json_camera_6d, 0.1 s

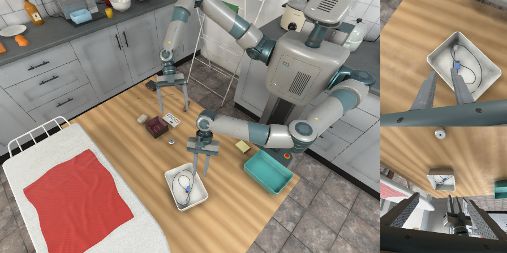R -75 -85 955, 14 99 0, 98 -14 10, 110. L 43 207 872, -8 89 45, -98 -14 11, 34. Camera 948, -1 -62 -78
{"right": {"position": [-0.075, -0.085, 0.955], "rotation": [-0.101, 0.011, 0.995, 0.985, -0.142, 0.101], "gripper": 0.110}, "left": {"position": [0.043, 0.207, 0.872], "rotation": [-0.158, 0.432, -0.888, -0.984, -0.139, 0.108], "gripper": 0.034}}

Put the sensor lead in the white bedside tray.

{"right": {"position": [-0.075, -0.085, 0.954], "rotation": [-0.101, 0.010, 0.995, 0.985, -0.141, 0.101], "gripper": 0.110}, "left": {"position": [0.103, 0.204, 0.841], "rotation": [-0.154, 0.439, -0.885, -0.986, -0.128, 0.108], "gripper": 0.034}}
